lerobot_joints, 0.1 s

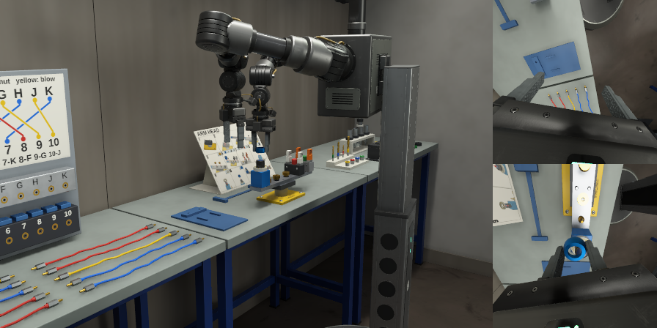R joints 96 -6 -110 102 -69 1 105, 411 26 228, 0 0 -100, -100 -5 0, 41. L joints 112 46 -119 135 -71 2 -135, 390 300 303, 0 0 -100, -76 65 0, 110. Torso joints 936. Base. Camera -407 1847 613, 43 -88 -22, -90 -43 -1
{"right_j1.pos": 95.8, "right_j2.pos": -6.3, "right_j3.pos": -110.3, "right_j4.pos": 102.1, "right_j5.pos": -68.6, "right_j6.pos": 1.4, "right_j7.pos": 104.9, "right_grip.pos": 37, "left_j1.pos": 112.5, "left_j2.pos": 46.3, "left_j3.pos": -118.9, "left_j4.pos": 135.2, "left_j5.pos": -70.6, "left_j6.pos": 2.4, "left_j7.pos": -135.0, "left_grip.pos": 100, "t1.pos": 935.6, "forward.pos": 0.0, "left.pos": 0.0, "turn_left.pos": 0.0}

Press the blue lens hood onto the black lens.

{"right_j1.pos": 94.2, "right_j2.pos": -10.3, "right_j3.pos": -110.1, "right_j4.pos": 98.8, "right_j5.pos": -68.7, "right_j6.pos": 0.9, "right_j7.pos": 105.8, "right_grip.pos": 28, "left_j1.pos": 112.4, "left_j2.pos": 46.0, "left_j3.pos": -118.8, "left_j4.pos": 135.0, "left_j5.pos": -70.6, "left_j6.pos": 2.5, "left_j7.pos": -134.8, "left_grip.pos": 100, "t1.pos": 935.2, "forward.pos": -0.1, "left.pos": 0.0, "turn_left.pos": 0.0}
